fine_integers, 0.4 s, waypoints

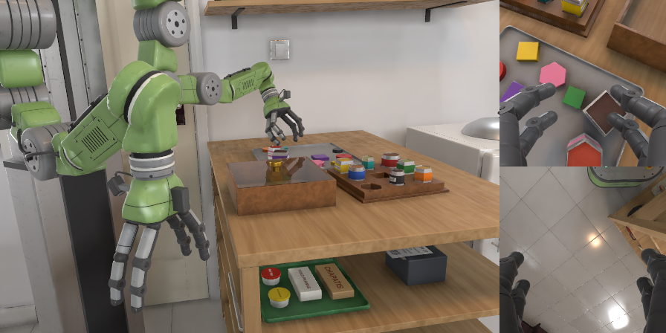R 451 -266 927, 0 0 -100, -1 100 0, 126, tips 18 -74 147, 18 74 147, -18 74 147, -18 -74 147. L 268 572 951, 53 -24 -82, -42 -91 -1, 60, tips 18 38 146, 18 -38 147, -18 -38 147, -18 38 147. Base. Camera 830 -648 1226, -49 83 -27, 87 50 -4
45107,-26599,92741,144,-31406,49,12610,1843,-7384,14667,1842,7365,14673,-1842,7365,14673,-1842,-7365,14673,26823,57182,95083,28091,-6278,8976,5993,1843,3794,14647,1842,-3799,14681,-1842,-3817,14705,-1842,3822,14668,0,0,0

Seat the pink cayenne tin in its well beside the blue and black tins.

45097,-26545,92755,144,-31409,45,12610,1843,-7381,14669,1842,7362,14675,-1842,7362,14675,-1842,-7362,14675,21507,59187,94294,27856,-6743,8794,6037,1843,3811,14648,1842,-3832,14684,-1842,-3837,14705,-1842,3829,14661,-5,-1,3
